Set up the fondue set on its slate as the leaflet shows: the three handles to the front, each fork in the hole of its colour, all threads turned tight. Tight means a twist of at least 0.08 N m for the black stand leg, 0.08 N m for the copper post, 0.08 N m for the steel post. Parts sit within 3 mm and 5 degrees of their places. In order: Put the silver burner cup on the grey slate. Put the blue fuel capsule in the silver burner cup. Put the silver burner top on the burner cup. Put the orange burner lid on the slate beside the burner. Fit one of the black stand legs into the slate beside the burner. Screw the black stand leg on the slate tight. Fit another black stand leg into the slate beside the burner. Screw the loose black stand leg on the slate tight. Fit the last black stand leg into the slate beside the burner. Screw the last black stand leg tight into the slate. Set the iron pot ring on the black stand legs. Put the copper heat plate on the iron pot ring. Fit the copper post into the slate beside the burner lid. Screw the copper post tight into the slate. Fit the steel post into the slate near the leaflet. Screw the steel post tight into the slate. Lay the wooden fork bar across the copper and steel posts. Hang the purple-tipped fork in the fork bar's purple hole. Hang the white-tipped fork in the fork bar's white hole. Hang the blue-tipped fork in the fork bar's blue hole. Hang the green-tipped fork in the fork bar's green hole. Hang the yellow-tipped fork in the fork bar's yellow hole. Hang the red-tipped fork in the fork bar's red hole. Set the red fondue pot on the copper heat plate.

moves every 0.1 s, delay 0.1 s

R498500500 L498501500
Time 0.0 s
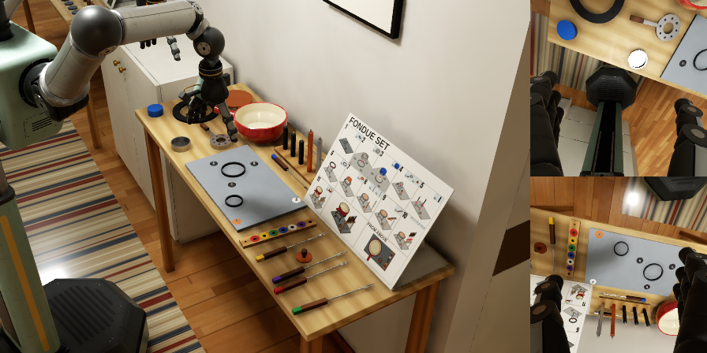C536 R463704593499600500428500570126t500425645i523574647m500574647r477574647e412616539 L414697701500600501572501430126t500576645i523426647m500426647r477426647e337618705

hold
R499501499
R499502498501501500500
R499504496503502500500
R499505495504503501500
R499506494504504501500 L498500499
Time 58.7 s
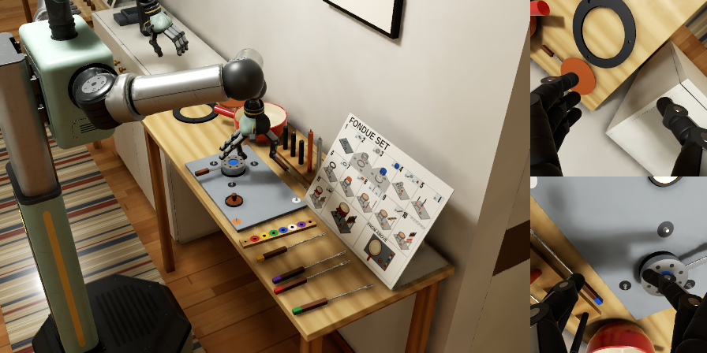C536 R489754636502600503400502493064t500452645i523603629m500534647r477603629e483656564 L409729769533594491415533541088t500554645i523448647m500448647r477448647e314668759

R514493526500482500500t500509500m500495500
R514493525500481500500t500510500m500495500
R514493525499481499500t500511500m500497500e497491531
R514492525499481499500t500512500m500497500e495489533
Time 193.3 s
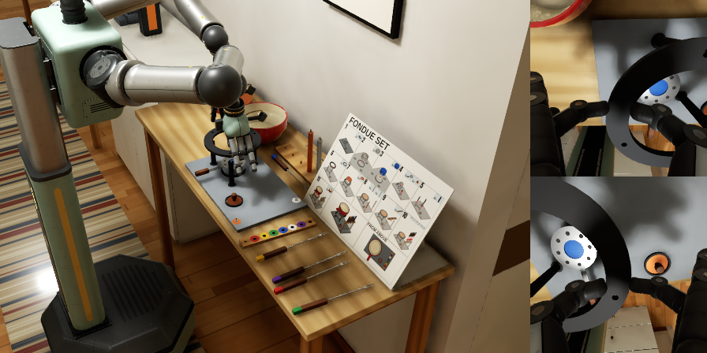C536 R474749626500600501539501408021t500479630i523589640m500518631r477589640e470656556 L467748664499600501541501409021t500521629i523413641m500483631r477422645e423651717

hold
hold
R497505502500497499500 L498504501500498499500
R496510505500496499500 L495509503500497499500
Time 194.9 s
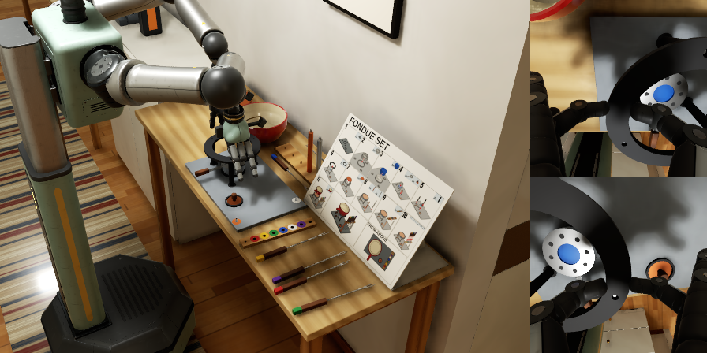C536 R474755627501600501542500409021t500479630i523589640m500518631r477588641e472658559 L466754664500600500543500410021t500521629i523413641m500483631r477422645e423655719

R498500501500500500500 L498500501500500500500
R498500500500499500500 L499500500
L500500500500499500500
hold
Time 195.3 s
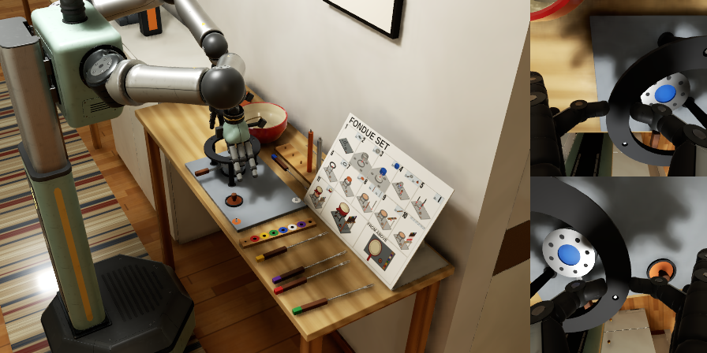C536 R474755627501600501542501409021t500479630i523589640m500518631r477584643e472658559 L465755664500600500543500409021t500521629i523413641m500483631r477422645e423655719

hold
hold
R498500501499499500500t500512493m500482491r500505497 L500500500500499499500t500489494m500518491
Rt500505498m500492497r500502499 Lt500495498i500499500m500508497
R498499501t500499500m500499500r500499500 L500499500t500501500m500501500
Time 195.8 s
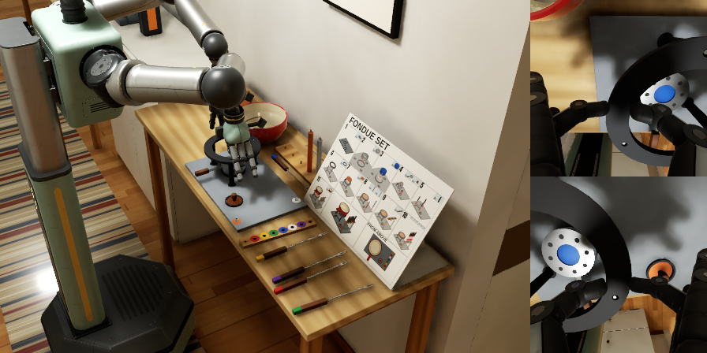C536 R474755627501600500542500409021t500479630i523589640m500518631r477585643e472658559 L465755664500600500543500410021t500521629i523413641m500483631r477422645e423655719

Rm500501500r500498501 Lm500499500
R498500500t500499500 Lt500501500
Rt500498500m500500499r500498502 L499501500t500502500i500501501m500500499
Rt500497500i500502498m500502499r500501499 Lt500503500i500500501m500498499
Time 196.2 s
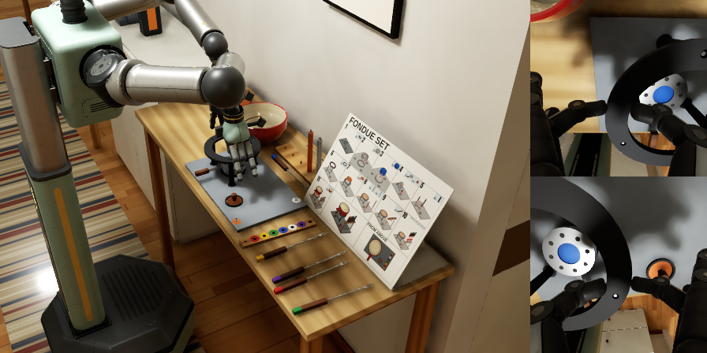C536 R474755627501600500543500410024t500478630i523589640m500520632r477584643e473658559 L466754664500600500543500410023t500521629i523413641m500481632r477422645e423655719

Rt500494500i500505496m500506499r500507496 Lt500506500i500497498m500494499r500494497
Rt500492501m500510499r500508495 Lt500508500i500492494m500490499r500486492
R499499500t500494500i500512491m500507499r500513491 L498499500i500494496r500483490
R498493500 L498493501t500504500i500489491m500496500r500484490
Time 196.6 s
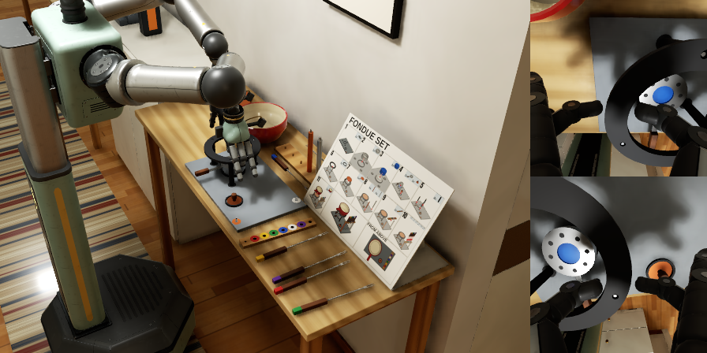C536 R474755627501600500543500410033t500474630i523589640m500525631r477586642e473658559 L466755664500600500544500410032t500526629i523412640m500476631r477417643e423655719

R499486501i500509493r500512491 L498486502i500492493r500488491
R503483501 L496483507i500494495r500492494
R508483500i500504497m500499500r500509493 L492485515i500494496
R520485500r500507494 L486489531499499499500i500496497r500496496
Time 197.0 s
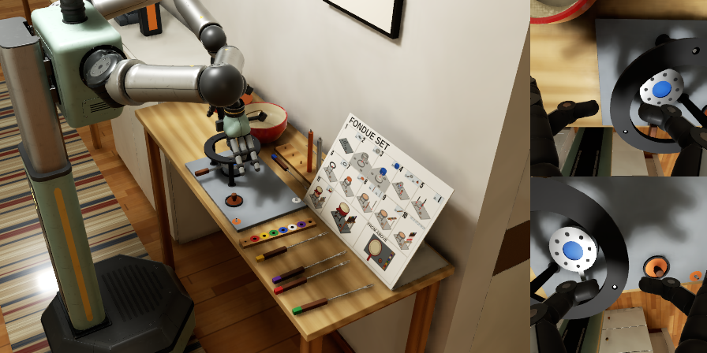C536 R475749627501600500543500410041t500470629i523600632m500529630r477598634e472656558 L465749666500600500544500410041t500530629i523406636m500472631r477401632e422652720

R531488500r500504496 L481492546499498498500i500496497
R531490501i500502498 L477492556499497498500i500495495
R523492501 L475492558499496497500r500496496
R512496500i500503497 L473493559499496496500i500496496r500496496
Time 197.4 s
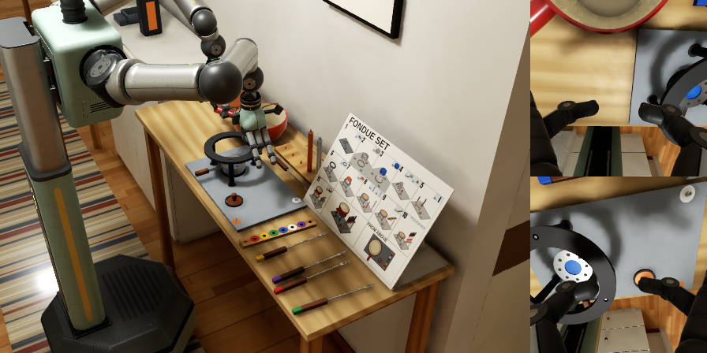C536 R487744627500600500543500410040t500470629i523600631m500528630r477602630e471654558 L457745686503600498547497412041t500530629i523401632m500472631r477401632e415648740

L473493559499496495500
L474492558499495495500i500496496e452493550
R498500500e500495502 L474492558499495496500e448495545
L474493559499495496500e444501543
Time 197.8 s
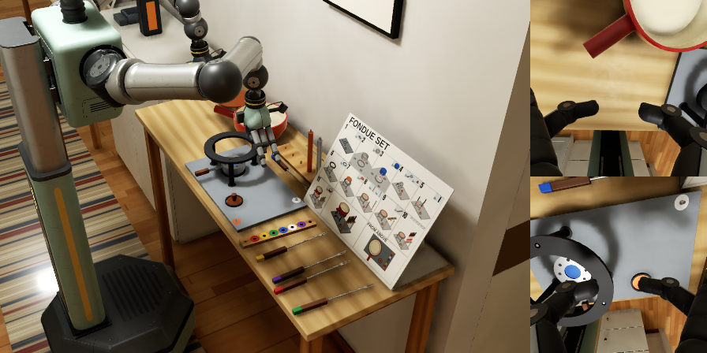C536 R489743627500600500543500410040t500470629i523600631m500528630r477602629e471654559 L445741711511599497552491415041t500530629i523401633m500472631r477401632e396646764

L474493558498495496500e440504538
L474493559498495496500e435506534
L474493558498496496500i500496496e435509527
L474493558498496496500e434512521
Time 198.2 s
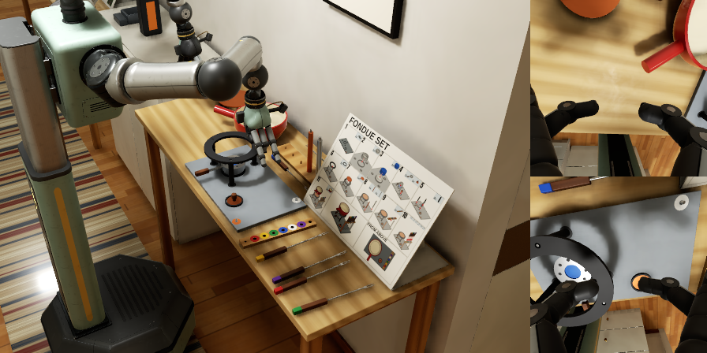C536 R489743627501600500543500410040t500470629i523600631m500528630r477603629e471653559 L436738734517598495557486419041t500530629i523402633m500472631r477401632e368647782

L474493558498495496500
L474493557499495495500
L474493558499495495500i500494494
L473493559498495496500
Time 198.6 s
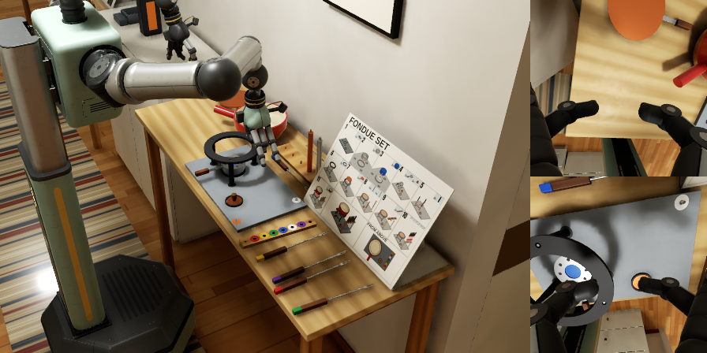C536 R489743627501600500543500410040t500470629i523600631m500528630r477603629e471653559 L423734762526596493561478424041t500530629i523402633m500472631r477401632e339655789

L474493558498495497500i500496496
L475493556498496497500i500496496e465514496
L477493552499498498500e476509496
L481495542500499499500i500496496e487505497
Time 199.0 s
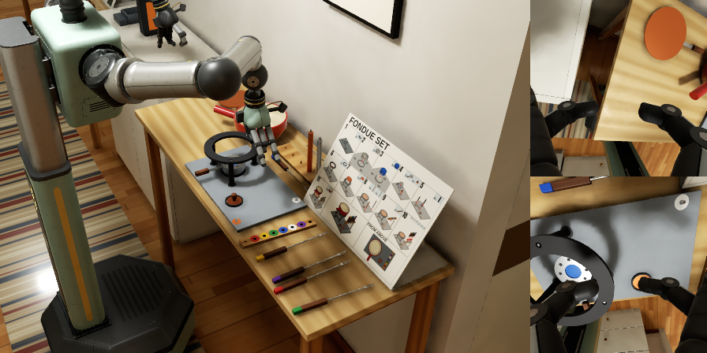C536 R489743627501600500543500410040t500470629i523600631m500528630r477603629e471653559 L413730786532594491564472429041t500530629i523402633m500472631r477401632e318664788

L487497529
L494498514
L498499504
Li500496496
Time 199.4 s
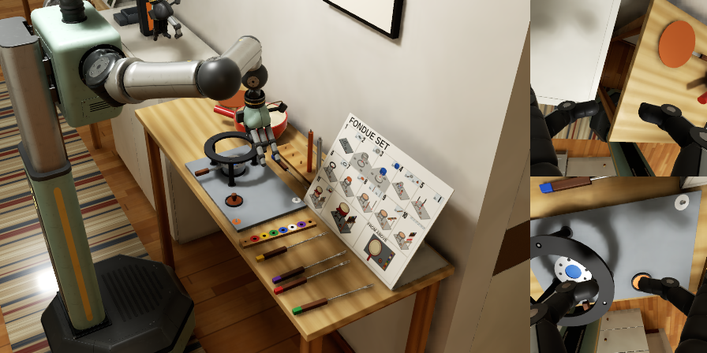C536 R489743627501600500543500410040t500470629i523600631m500528630r477603629e471653559 L408729798532594491565471429041t500530629i523402633m500472631r477401632e314666787

hold
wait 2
Rt500499502m500502503 Li500494494
Rt500492508m500512510
Rt500472517m500528517 Li500496496
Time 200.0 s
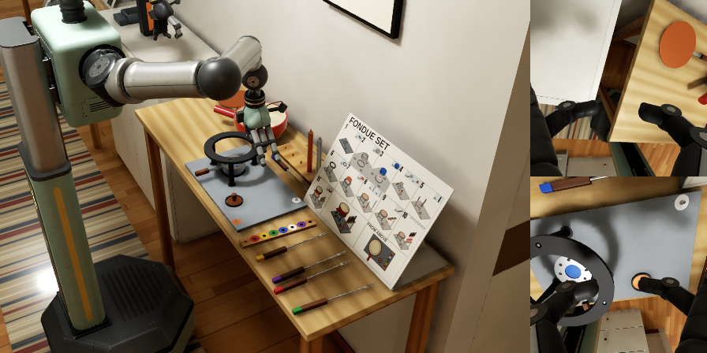C536 R489743627501600500543500410041t500470630i523600631m500528631r477603629e471653559 L408729798532594491565472429041t500530629i523402633m500472631r477401632e314666787

Rt500462515m500535514 Li500496496
Rt500466509m500530507
Rm500518501 Li500496496
Rt500488498m500511499
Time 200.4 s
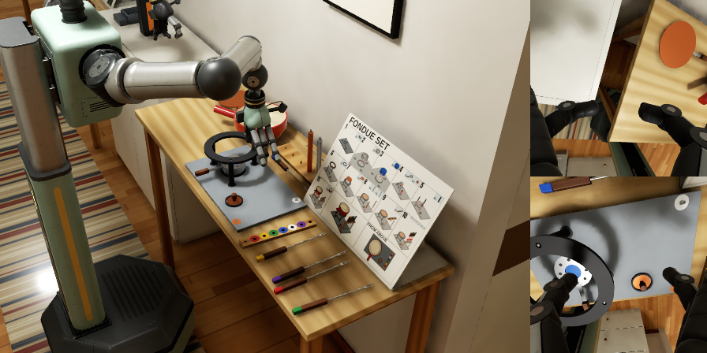C536 R489743627501600500543500410109t500437647i523600631m500563648r477603629e471653559 L408729798532594491565472429041t500530629i523402633m500472631r477401632e314666787

hold
hold
Li500496496 B500502504
B499509516
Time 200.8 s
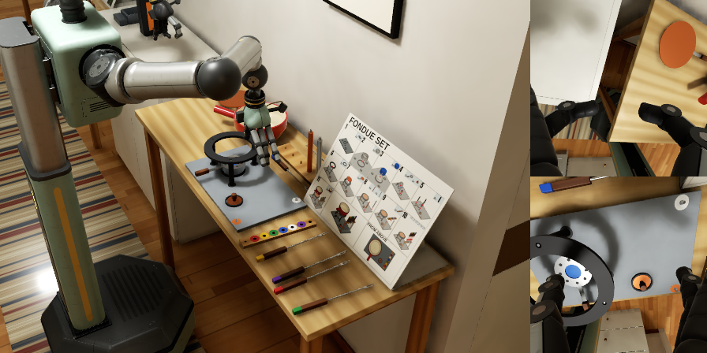C536 R489743627501600500543500410126t500426646i523600631m500574647r477603629e471653559 L408729798532594491565472429041t500530629i523402633m500472631r477401632e314666787

B497518533
B496527549
Li500494494 B495532559
B494535566
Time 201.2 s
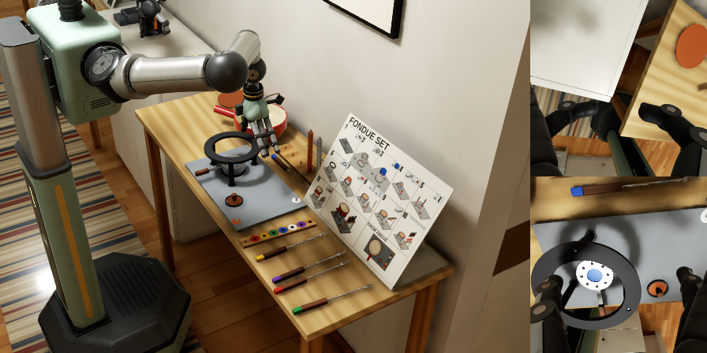C536 R486744644500600501550500414126t500424645i523601631m500575647r477603629e474653575 L391729806532595495571472435041t500530629i523402633m500472631r477401632e297666788

B493534564
Li500496496 B494531559
B496526548
B497517533
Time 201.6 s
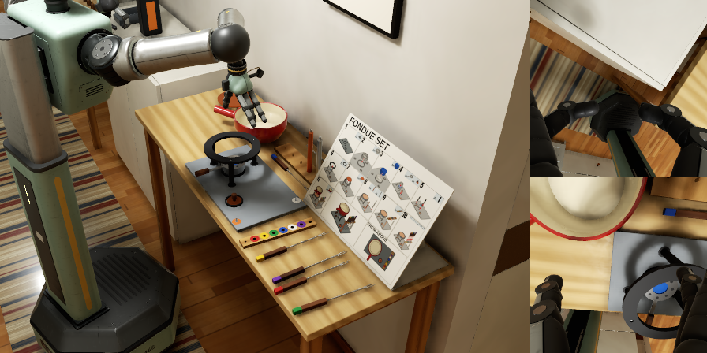C536 R473743681501600500566499425126t500424645i523601631m500574647r477603629e475653610 L348729822533594500582471450041t500530629i523401632m500472631r477401632e261666785

B499508515
hold
Li500496496
hold
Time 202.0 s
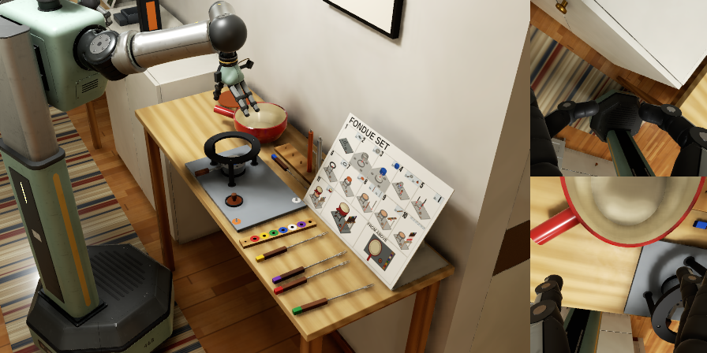C536 R467743692501600500571499429126t500424645i523601631m500574647r477603629e474653621 L333729825534594502585471455041t500530629i523402633m500472631r477401632e249666783

hold
Li500496496
hold
hold
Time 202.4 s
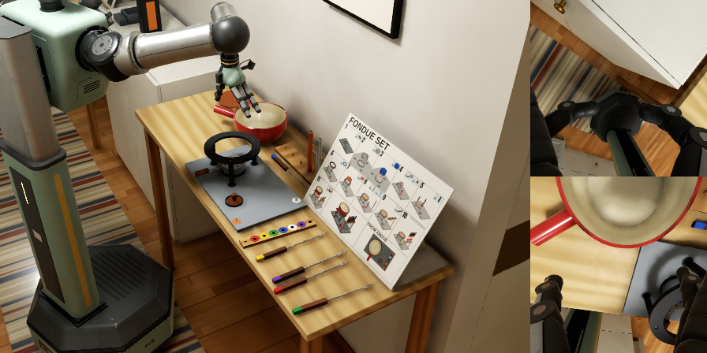C536 R468743692501600500571500429126t500424645i523601631m500574647r477603629e474653621 L335729825533594503585472455041t500530629i523402633m500472631r477401632e250666783

hold
R501502504500501500500t500501500i500502498m500498500 Li500496496
R502503509500503500500t500505500m500495500
R503503514499506500500t500508500m500492500
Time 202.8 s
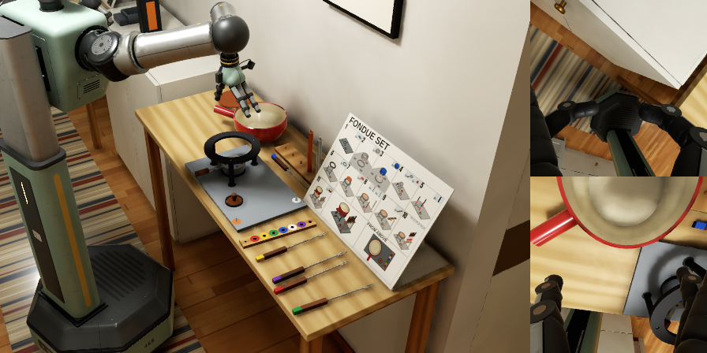C536 R468743692501600500570500429126t500425645i523601631m500574647r477603629e474653622 L335729825533594503585472455041t500530629i523402633m500472631r477401632e250666783

R503503517498510499500t500510500m500490500
R503504518497515499500t500510499m500490499 Li500496496
R504505517497518498500t500509499m500490499
R504504517497520498500t500507499m500490499
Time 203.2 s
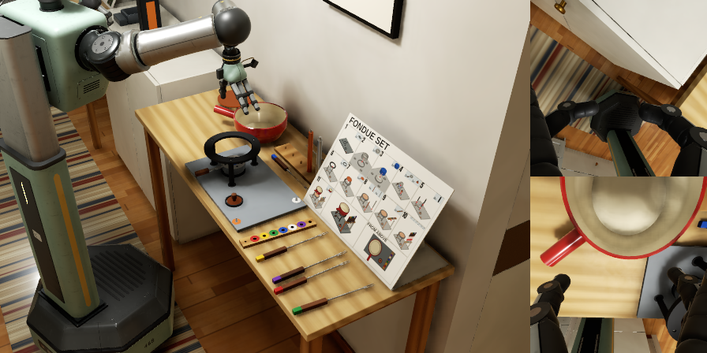C536 R470745700501600497558497419110t500435645i523600631m500562647r477603629e475651632 L335729825533594503585472455041t500530629i523402633m500472631r477401632e250666783

R504504517497522497500t500506500m500489500e497491532
R503504516497521497500t500506500m500489500e494487533 Li500496496
R503504517497521497500t500507500m500488500e494491532
R504505517497521497500t500508500m500488500e495498530
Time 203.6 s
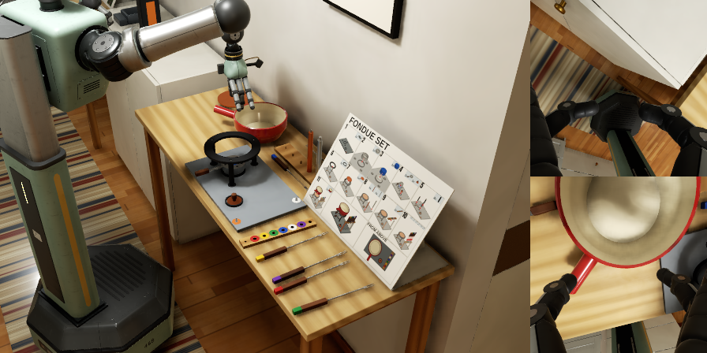C536 R471746706503600492534491406092t500442645i523600631m500552646r477603629e474648646 L335729825533594503585472455041t500530629i523403634m500472631r477401632e250666783

R504505516497522496500t500509500m500488500
R504505516497521496500t500509500m500488500e493499530
R503505516497521495500t500509500m500488500e490495532 Li500496497
R504505516498521495500t500509500m500488500e489496532
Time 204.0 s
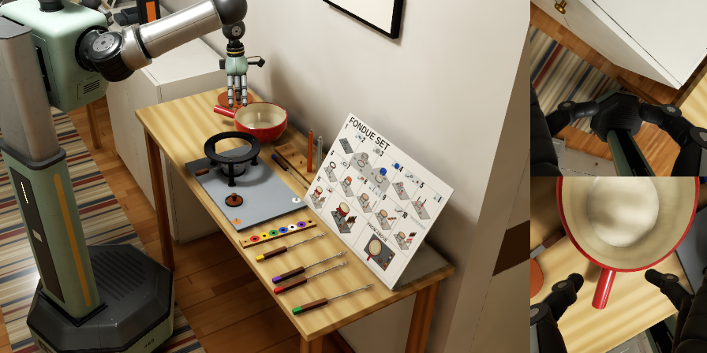C536 R473748715505599484498485401068t500451645i523600631m500536646r477603629e471648659 L335729825533594503585472455041t500530629i523403634m500472631r477401632e250666783

R504505516498521495500t500509500m500488500e491503529
R504507516498521494500t500509500m500495500e490505531 Li500496496
R503507516498521494500t500510500m500495500e486501533
R504507516498521494500t500511500e485503532 Li500496497
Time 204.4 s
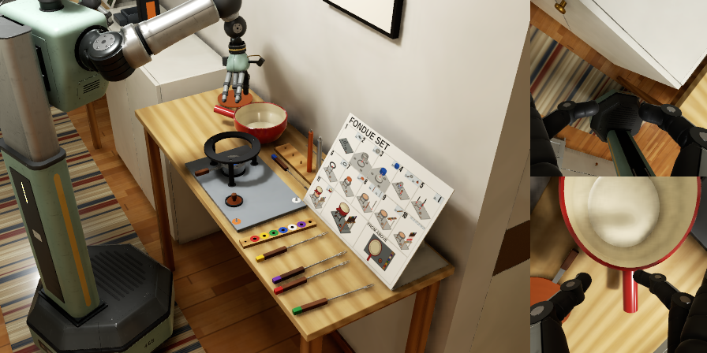C536 R475750722507598479469482407048t500459645i523600631m500524646r477603629e467648671 L334729825533594503585472455041t500530629i523401632m500472631r477401632e249666783

R504507515498521494500t500512500
R503508515498521493500m500499500
R503509514498520493500t500505499i500501499m500491498r500498502e482508532 Li500499499
R504510514498520492500i500502498m500499500r500500501e480509532
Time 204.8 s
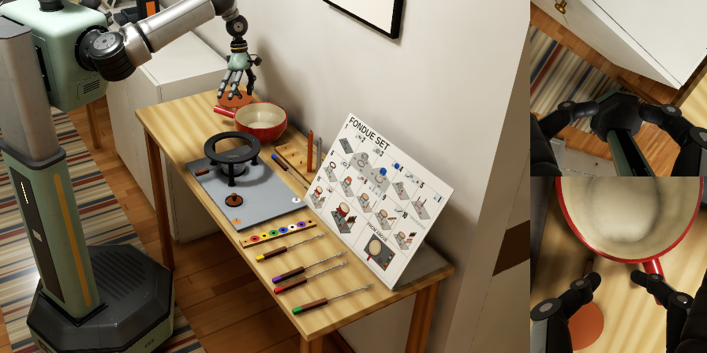C536 R476753730508596472436484425032t500472645i523600631m500521646r477603629e461652684 L334729825533594503585472455041t500530629i523398629m500472631r477401632e249666783

R504511514498520492500t500504500m500501501e481515530
R503513514498518493500t500506499m500496499r500499501
R503513514499515494500t500511497i500499500m500485494r500496503
R503513512499510495500t500501500i500503497m500502500r500501499
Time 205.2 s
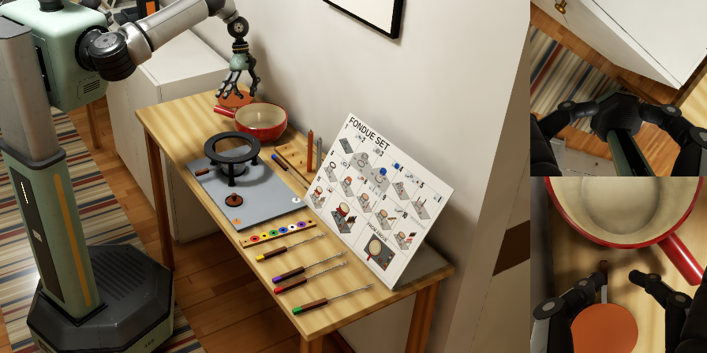C536 R478757737510594466416490447026t500476645i523599632m500519646r477601630e453658696 L334729825533594503585472455041t500530629i523398629m500472631r477401632e249666783

R503512510500506497500t500499501i500503498r500504496
R502511506500503498500i500506495r500504496
R501510503i500504496r500504496
R500511501i500503498r500503498
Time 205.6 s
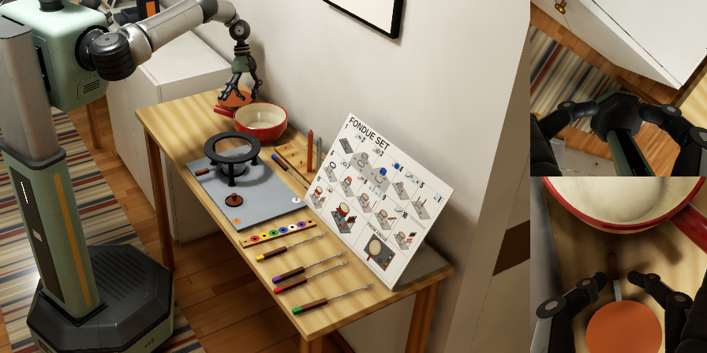C536 R479762742511593464410494457023t500478645i523600632m500519646r477599632e447666704 L334729825533594503585472455041t500530629i523398629m500472631r477401632e249666783

R501509499r500502498
R500506498r500504496
hold
hold
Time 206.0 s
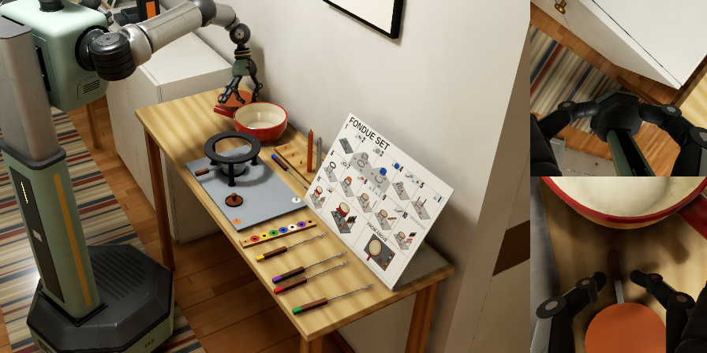C536 R479766742511593464410494457025t500477645i523602630m500521646r477600631e446669705 L335729825533594503585472455041t500530629i523398629m500472631r477401632e249666783

Rr500501499
hold
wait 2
R499500497
hold
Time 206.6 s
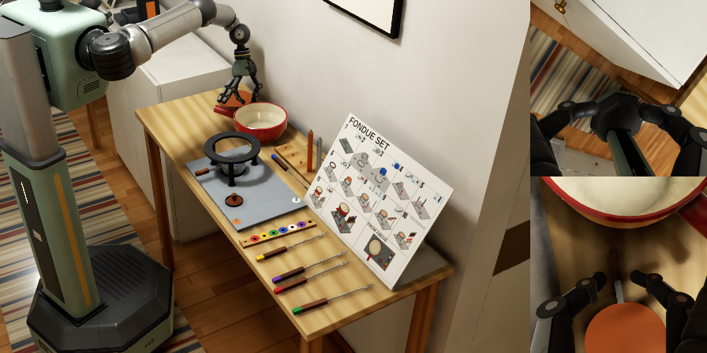C536 R479766743511593464410494457025t500477645i523602630m500521646r477602629e446669705 L334729825533594503585471455041t500530629i523398629m500472631r477401632e249666783

hold
hold
R500512500500498500500
R501524501500496500500
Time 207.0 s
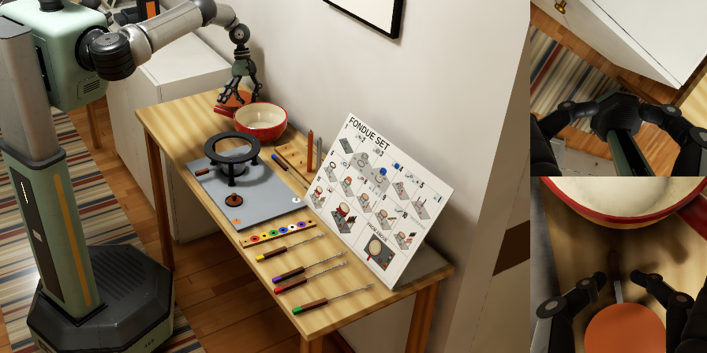C536 R479766742511593464410494457025t500477645i523602630m500521646r477602629e446668705 L334729825533594503585472455041t500530629i523398629m500472631r477401632e249666783

R500526501
R500521499500499500500
R500512498
hold
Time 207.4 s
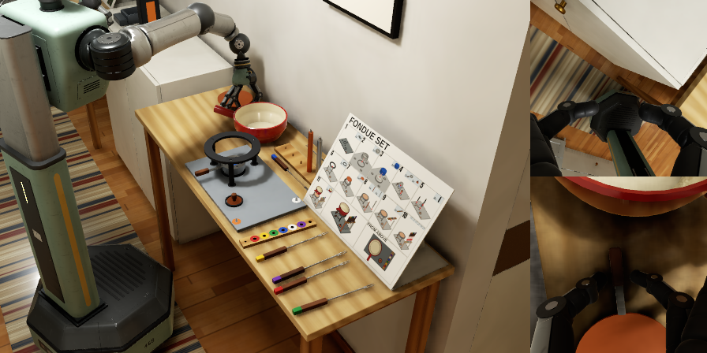C536 R480775743512593464412494454025t500477645i523602630m500521646r477602629e444676707 L335729825533594503585472455041t500530629i523398629m500472631r477401632e249666783

R499502498
hold
Rt500501500m500499500
Rt500505500m500496500
hold
Rm500496500
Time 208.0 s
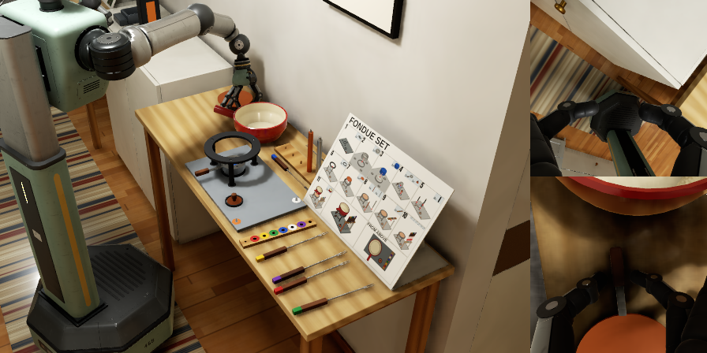C536 R480776743513593464412494454024t500478645i523602630m500520646r477602629e444677707 L334729825533594503585471455041t500530629i523398629m500472631r477401632e250666783

Rt500505500m500496500
Rt500505500m500496500
Rm500496500
Rt500505500m500495500
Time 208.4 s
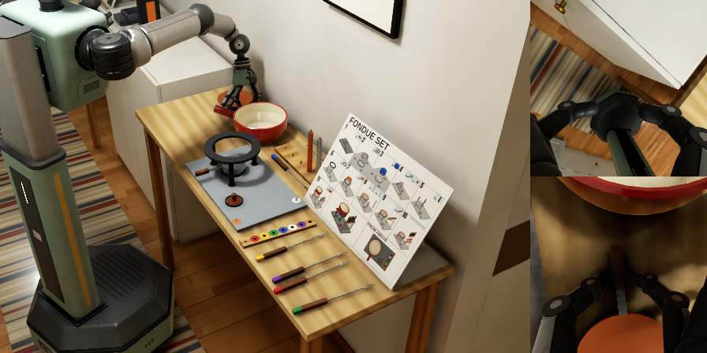C536 R480776743513593465412495454014t500483645i523602630m500515646r477602629e444677707 L334729825533594503585472455041t500530629i523398629m500472631r477401632e249666783

Rt500501500m500499500
Rt500508497i500499500m500488495r500498502
Rt500515493i500497503m500477488r500495504
Rt500520490i500494505m500470483r500494505
R499500497500500501500i500493505m500472484r500494505
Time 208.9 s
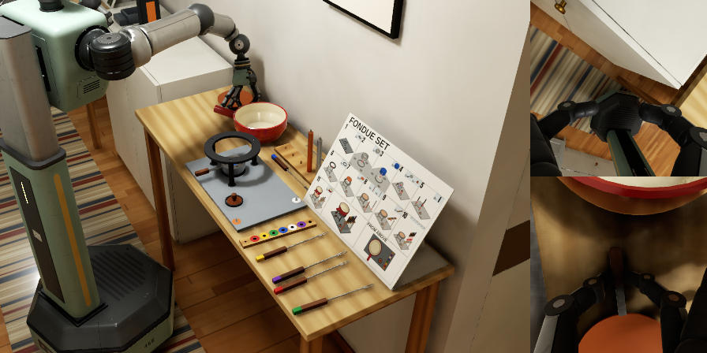C536 R480776743513593465412494454010t500485645i523600632m500513646r477602630e444677707 L334729825533594503585471455041t500530629i523398629m500472631r477401632e249666783

R498490498502500502500t500520490i500493505m500471484r500494505
R498477500505500503500t500517492i500493505m500475487r500493505
R497463505508500504500t500515494i500493504m500478490r500493505
R494454509510500505500t500513495i500493504m500481491r500493504
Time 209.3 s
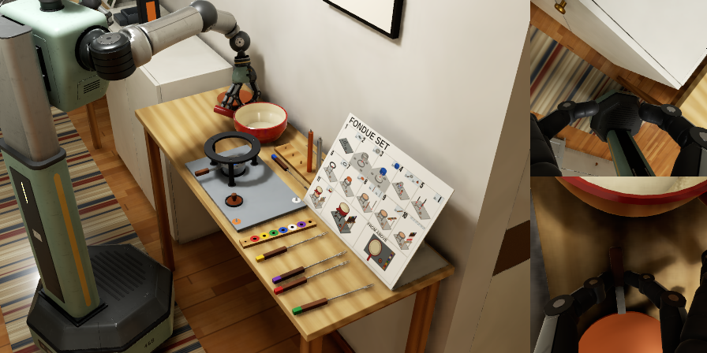C536 R479773744511593466412494453008t500486644i523592638m500512646r477595636e448671704 L335729825533594502585471455041t500530629i523398629m500472631r477401632e249666783

R490451515511500506500t500515494m500478489r500493504
R488454520510500506500t500517493i500495503m500475487r500493504
R485459526510500506500t500519491i500495503m500472485r500493504
R483462531511500507500t500519490m500471483r500493504
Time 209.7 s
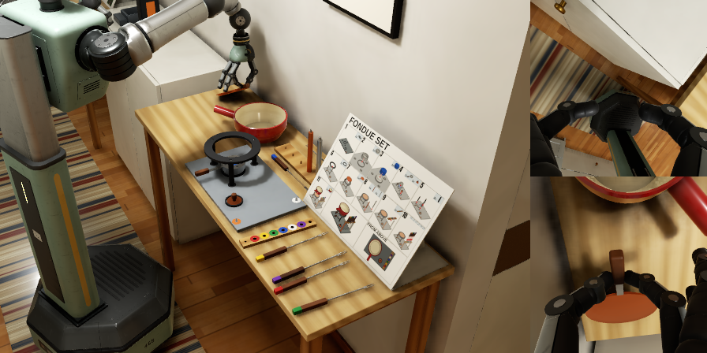C536 R475752751503598482412494452008t500486644i523584642m500512646r477585641e453657696 L334729825533594503585472455041t500530629i523398629m500472631r477401632e249666783

R480468534511500507500i500498501
R479472536511501506500
R480478535511501505500
R482483530509500504500
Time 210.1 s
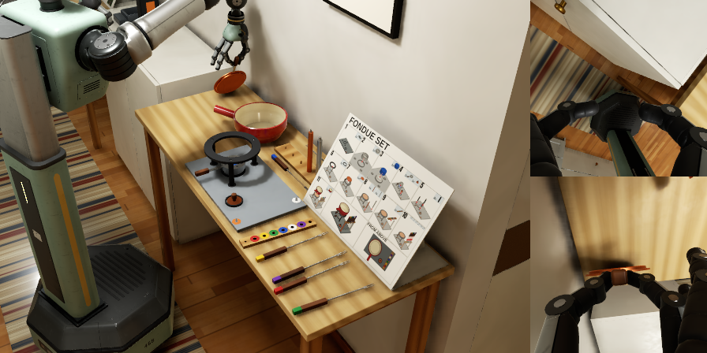C536 R466737767493600498413493452008t500487644i523581644m500512646r477579645e450652697 L335729825533594502585472455041t500530629i523398629m500472631r477401632e249666783

R488482517506500503500
R492478503e493486501
R485473496e494476495
R473469494e493472493
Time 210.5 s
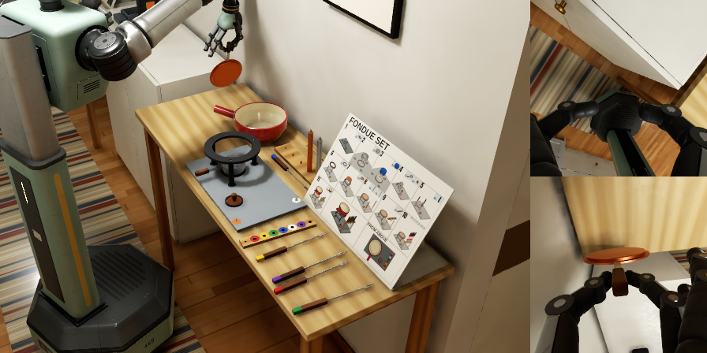C536 R461729776489599506413493451008t500487644i523581644m500512646r477579645e447649698 L335729825533594502585472455041t500530629i523398629m500472631r477401632e249666783

R463466494e489468492
R459465495e486470494
R458465495e484472495
R462468495e483475496
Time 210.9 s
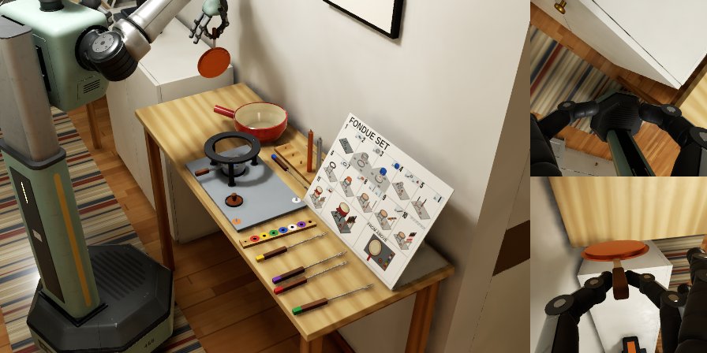C536 R446715774490599506413494451008t500487644i523581644m500512646r477579645e444636694 L334729825533594503585471455041t500530629i523398629m500472631r477401632e249666783

R471475495e486482498
R479481496e487486499
R489490497e491491501
hold
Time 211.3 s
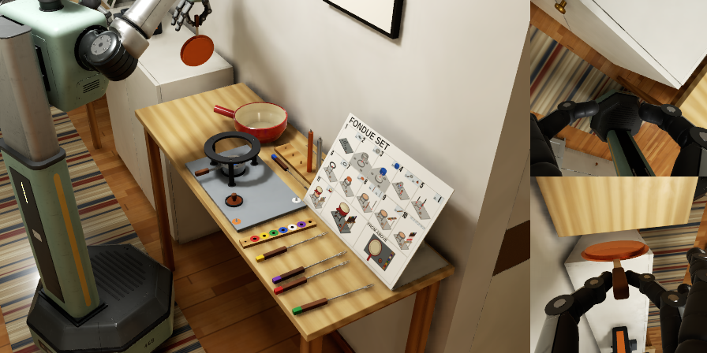C536 R433703773490599506413494452008t500487644i523581644m500512646r477579645e439627691 L334729825533594502585471455041t500530629i523398629m500472631r477401632e250666783

hold
hold
hold
B499495498
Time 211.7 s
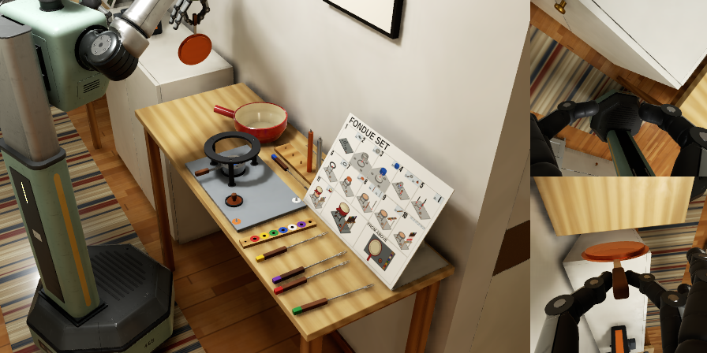C536 R432703773489599506413494452008t500487644i523581644m500512646r477579645e439626691 L335729825533594502585472455041t500530629i523398629m500472631r477401632e250666783

B496487493
B494477488
B491467483
B489458479
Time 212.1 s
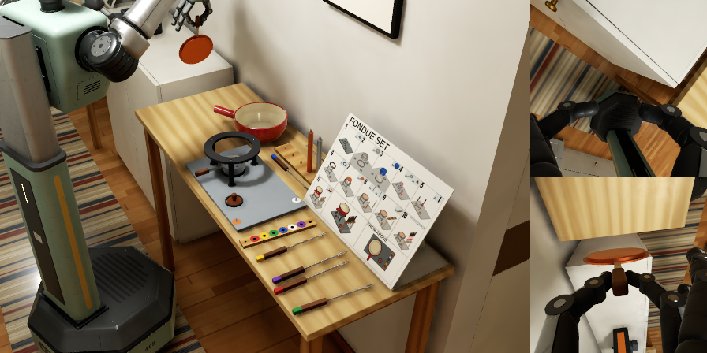C536 R436703768490599506412494453008t500487644i523581644m500512646r477579645e443626685 L340730822533594501584471454041t500530629i523398629m500472631r477401632e255666781

B487452475
B485447472
B483442469
B482438467
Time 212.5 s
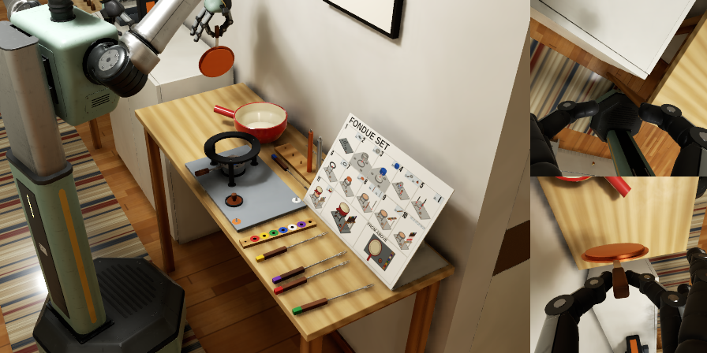C536 R457703741490599507409493460008t500487644i523581644m500512646r477579645e456626659 L364729802533594499580472447041t500530629i523398629m500472631r477401632e275666769

B481435465
B481435465
B481435466
B482437467
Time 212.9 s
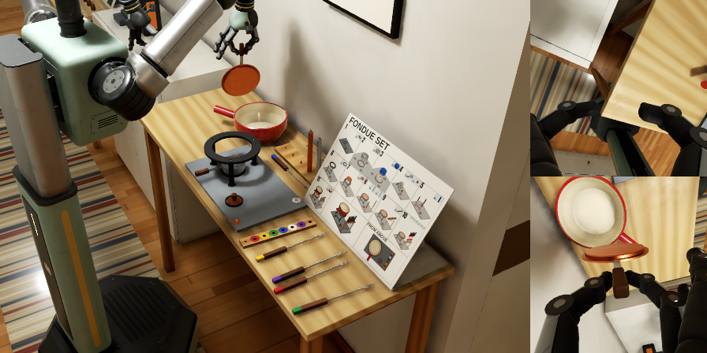C536 R480703703491599508405493470008t500487644i523581644m500512646r477579645e470626622 L394729774533594496574472439041t500530629i523398629m500472631r477401632e302666749

B483441469
B485447471
B486452474
B488459478
